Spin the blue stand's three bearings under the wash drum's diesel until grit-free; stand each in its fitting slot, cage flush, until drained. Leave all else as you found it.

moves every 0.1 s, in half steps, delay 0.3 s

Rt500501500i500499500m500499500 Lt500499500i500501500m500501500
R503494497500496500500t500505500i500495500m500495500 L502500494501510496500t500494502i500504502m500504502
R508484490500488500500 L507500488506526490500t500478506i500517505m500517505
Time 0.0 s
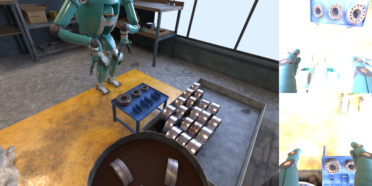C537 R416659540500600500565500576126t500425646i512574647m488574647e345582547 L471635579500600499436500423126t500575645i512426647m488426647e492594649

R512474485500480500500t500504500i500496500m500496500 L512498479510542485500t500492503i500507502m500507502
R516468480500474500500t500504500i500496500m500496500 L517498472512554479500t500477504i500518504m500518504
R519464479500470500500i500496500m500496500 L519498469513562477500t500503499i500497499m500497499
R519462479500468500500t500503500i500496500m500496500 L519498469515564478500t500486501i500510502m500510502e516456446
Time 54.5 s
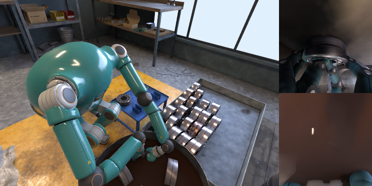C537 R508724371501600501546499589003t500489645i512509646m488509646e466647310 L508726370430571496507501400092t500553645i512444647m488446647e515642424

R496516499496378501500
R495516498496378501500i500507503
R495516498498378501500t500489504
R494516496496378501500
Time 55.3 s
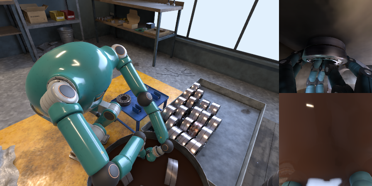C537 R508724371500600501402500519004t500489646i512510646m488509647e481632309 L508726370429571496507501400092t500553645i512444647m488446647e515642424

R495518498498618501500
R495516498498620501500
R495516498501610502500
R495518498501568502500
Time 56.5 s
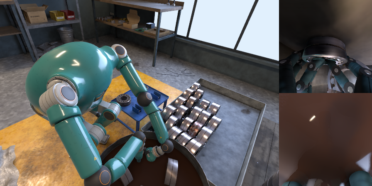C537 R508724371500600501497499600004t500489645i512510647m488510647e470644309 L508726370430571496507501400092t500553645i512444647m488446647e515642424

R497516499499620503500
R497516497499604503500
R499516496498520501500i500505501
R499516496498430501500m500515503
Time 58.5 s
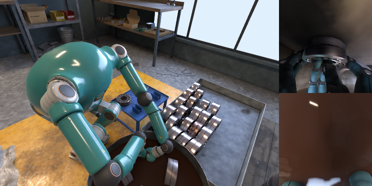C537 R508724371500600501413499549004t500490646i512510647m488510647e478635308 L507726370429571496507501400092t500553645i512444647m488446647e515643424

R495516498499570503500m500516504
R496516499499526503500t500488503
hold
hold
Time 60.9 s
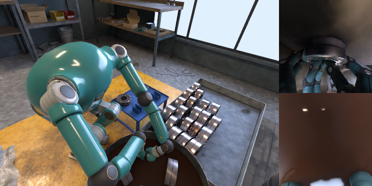C537 R508724371500600501406500535004t500489645i512509646m488509647e480633309 L508726370429571496507501400092t500553645i512444647m488446647e515642424

R492518494498608501500e466540499
R494518496498618501500m500517504
R495518498498620501500
R495518498500612500500
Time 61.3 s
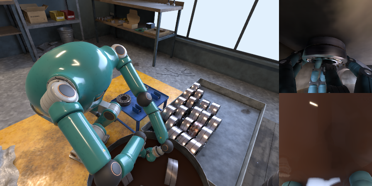C537 R508724371500600501413499549004t500489645i512510647m488510647e478635308 L507726370429571496507501400092t500553645i512444647m488446647e514642423

R495518498501570502500
R496516499499524503500
hold
R496516499498500501500
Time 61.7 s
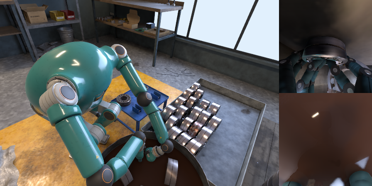C537 R508724370501600501477499597004t500490645i512510647m488510647e471642308 L508726370430571496507501400092t500553645i512444647m488446647e514642424

hold
Rm500516503
R496516499499506503500t500489503i500506501
R496516499499548503500
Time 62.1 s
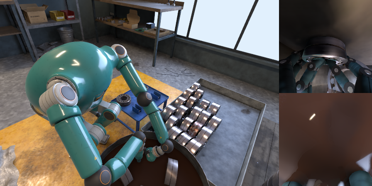C537 R508724370501600501482499598004t500490645i512510647m488510647e471642309 L508726370430571496507501400092t500553645i512444647m488446647e515642424

R496516499501592502500
R496516499500614500500m500516504e467538514
R497516499499618503500t500488503
R497516499499620503500i500505502
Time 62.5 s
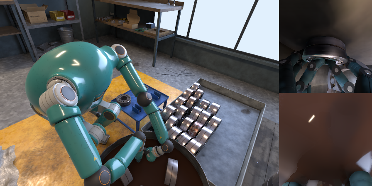C537 R508724370500600501518499598004t500490645i512510646m488510646e468646309 L508726371430571496507501400092t500553645i512444647m488446647e515642424

R499516498501604502500
R499516496500520500500
R499516496498432501500t500499501i500499500m500503501
R499516496498390501500t500507497i500494497m500495498
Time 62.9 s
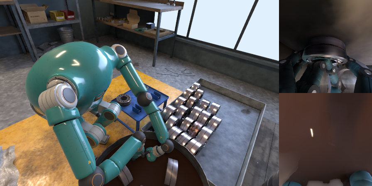C537 R507724371501600501581499559004t500490645i512510647m488510646e461653313 L508726371430571496507501400092t500553645i512444647m488446647e515642424

R497516499498380501500t500513494i500490495m500491496e542462487
R497512499498378501500t500511495
R497508499496378501500t500494503i500506503m500506503
R497508499496378501500t500491504i500508504m500508504
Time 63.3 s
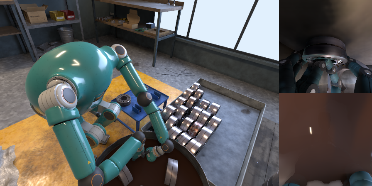C537 R507725371501600501536499593000t500495643i512504644m488505644e467647310 L508726370429571495507501400092t500553645i512444647m488446647e515642424

R496508499498378501500t500490504i500509504m500509504
R495508498498378501500t500490504i500509504m500510504
R495510498496378501500t500489504i500510504m500510504
R495510498496378501500t500488504i500511504m500511504e538464506
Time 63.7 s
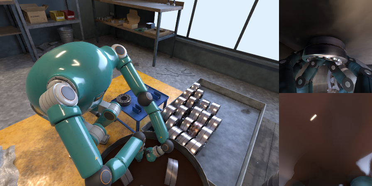C537 R508725371501600501449499586000t500494643i512505645m488505645e474639309 L508726370429571495507501400092t500553645i512444647m488446647e515642424

R492510496498394501500t500488504i500511504m500511504e532468506
R492510496498476501500t500487504i500512504
R494510494499566503500t500487504i500513504m500512504
R494512496501608502500t500487504i500514504m500512503
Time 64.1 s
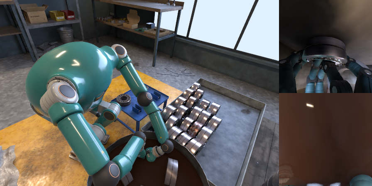C537 R508725371500600501404500527000t500493644i512506645m488507646e482632309 L508726370429571496507501400092t500553645i512444647m488446647e515642424

R495512498500618500500t500486504i500514504m500512503
R493510498500620500500t500485505i500515504m500513503
R495510498500610500500
R496512499501568502500t500484505i500515504m500513504e482522504
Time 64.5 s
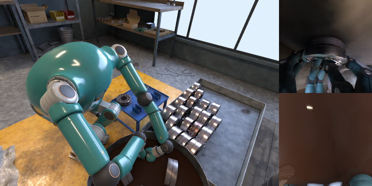C537 R508725371500600501426499567000t500492644i512507646m488507646e476638309 L507726370429571496507501400092t500553645i512444647m488446647e515642424

R496512499499526503500i500516504m500514504
Rt500483505
Ri500517504
R496512499500506500500t500482505m500515504
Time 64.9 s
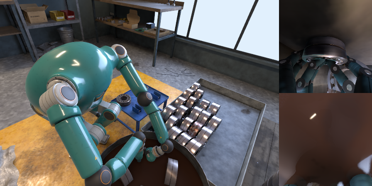C537 R508724371500600501481499598000t500492645i512507646m488508646e472642309 L508726370430571496507501400092t500553645i512444647m488446647e515642424

R496512499500548500500
R496512499500592500500t500481505i500518504m500516504
R496512499501614502500t500480505
R497512499501618502500i500519505
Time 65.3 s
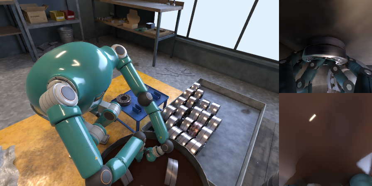C537 R508724371500600501489499599000t500492645i512508646m488508646e470643309 L508726370430571496507501400092t500553645i512444647m488446647e515642425

R497512499499620503500t500479505m500517504e465538521
R497512499499604503500t500479505i500519505
R499512498498520501500t500478505
R499512496498430501500i500520505m500518504
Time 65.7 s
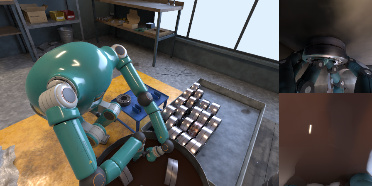C537 R507724371500600501567499574000t500491645i512508646m488508646e463652312 L508726370430571496507501400092t500553645i512444647m488446647e515642424

R499512498498388501500t500478505
R499512498498380501500t500477505m500519505
R497512499498378501500i500521505e541462490
R497512499498378501500t500477505m500519505e540462492
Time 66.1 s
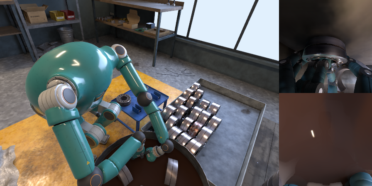C537 R507724371500600501555499583000t500491645i512508646m488508646e465649311 L508726370430571495507501400092t500553645i512444647m488446647e515642424

R497514499498378501500t500476505i500522505m500520505e537466497
R496514499498378501500e536466500
R495514498498378501500t500476505
R495514498498378501500i500523505
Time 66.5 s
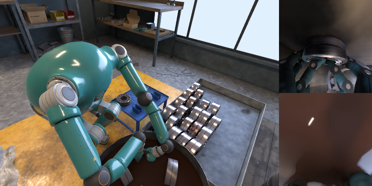C537 R508724371500600501469499595001t500490645i512508646m488509646e473641309 L508726370429571496507501400092t500553645i512444647m488446647e515642424

R492514496498378501500
R492514496498394501500m500520504
R494514496498478501500i500524505
R494514496498566501500m500520504
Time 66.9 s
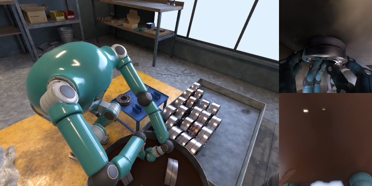C537 R508724371500600501407500536002t500490645i512508646m488509646e480633309 L508726370429571496507501400092t500553645i512444647m488446647e515642424

R492516496498608501500i500523506m500520505e470536500
R492516496500618500500
R495516498501620502500
R495516498501612502500i500523505
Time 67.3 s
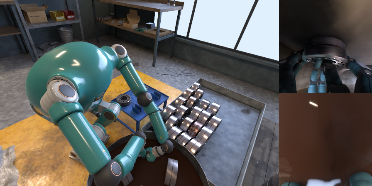C537 R508724371500600501419500559003t500490645i512509646m488510646e478635309 L507726370429571496507501400092t500553645i512444647m488446647e515642424

R495516498500570500500t500476506m500518504
hold
R496516499498504501500
Ri500522504
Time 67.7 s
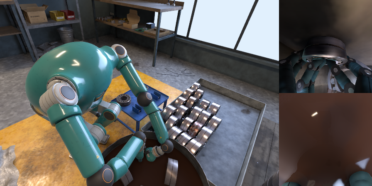C537 R508724370500600501477499597003t500490644i512510647m488511647e472642308 L508726371430571496507501400092t500553645i512444647m488446647e515642424

Rm500517504
R496516499498506501500
R496516499499548503500
R496516499501592502500e474532511
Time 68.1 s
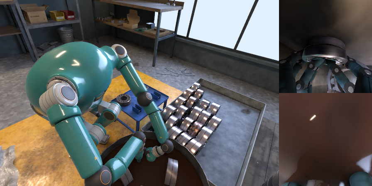C537 R508724370501600501482499598003t500490644i512510647m488511647e472642309 L508726371430571496507501400092t500553645i512444647m488446647e515642424

R496516499500614500500m500517504e467538514
R497516499500618500500
R497516499501620502500t500476506m500516504
R499516498501604502500i500521504
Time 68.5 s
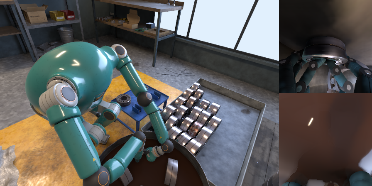C537 R508724371501600501539499592004t500490644i512510647m488511647e467647310 L508726371430571496507501400092t500553645i512444647m488446647e515642424

R499516496498520501500
R499516496498430501500m500516504
R499516496498388501500e539464484
R497516499498380501500t500477506m500515504e542462487
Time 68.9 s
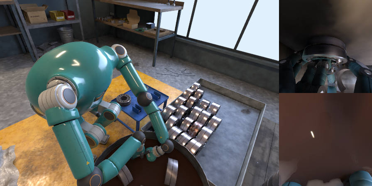C537 R507724371501600501586499551004t500490645i512510647m488511647e461653313 L508726371430571496507501400092t500553645i512444647m488446647e515642424

R497516499498378501500i500521504e537464491
R496516499498378501500e535466496
R494516500498378501500i500521504e535468498
R493516498498378501500t500478505e534468499
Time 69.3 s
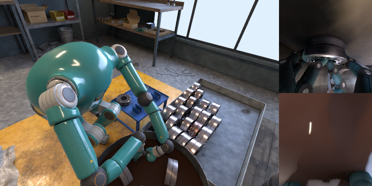C537 R508724371501600501525499597004t500489645i512510647m488510647e469644309 L508726370430571496507501400092t500553645i512444647m488446647e515642424

R493516498498378501500
R493516498498378501500t500479505
R492516496498378501500
R494516496496394501500t500480505
